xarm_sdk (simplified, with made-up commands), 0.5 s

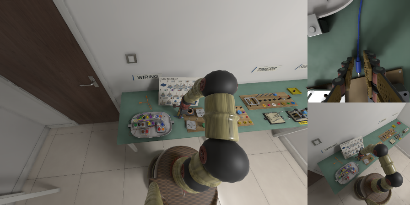R 491 -79 29, 0 0 -100, 99 -13 0, 21. Base. Camera 49 188 939, 55 -2 -83, -3 -100 0
arm.set_servo_cartesian([490.8, -79.4, 29.4, 179.8, -0.2, 82.4])
arm.set_gripper_position(132)
base.move(0.0, 0.0, 0.0)

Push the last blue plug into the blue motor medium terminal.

arm.set_servo_cartesian([490.5, -79.7, 18.8, 179.4, -0.2, 82.4])
base.move(0.0, 0.1, 0.0)
